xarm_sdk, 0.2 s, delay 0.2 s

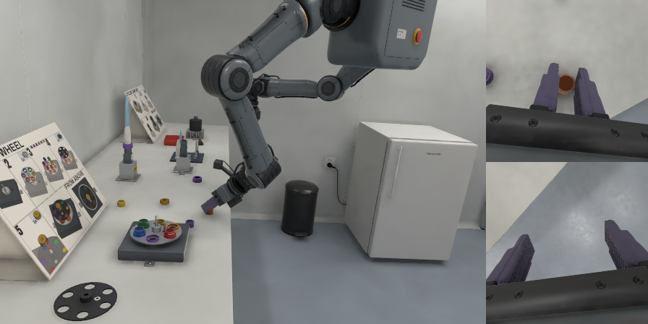R 515 25 164, 1 2 -100, 32 -95 -2, 94. L 265 402 27, 69 23 -69, 32 -95 0, 24. Base. Camera -610 1079 513, 70 -65 -29, -66 -75 7
right.set_servo_cartesian([515.4, 24.6, 164.2, -178.9, -1.1, 18.3])
right.set_gripper_position(850)
left.set_servo_cartesian([265.5, 402.4, 27.0, -179.9, -46.5, 18.5])
left.set_gripper_position(216)
base.move(0.0, 0.0, 0.0)

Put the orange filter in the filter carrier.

right.set_servo_cartesian([515.4, 24.7, 164.2, -178.9, -1.1, 18.3])
left.set_servo_cartesian([249.6, 438.7, 59.6, -180.0, -46.4, 28.1])
left.set_gripper_position(0)
base.move(0.1, 0.0, 0.0)
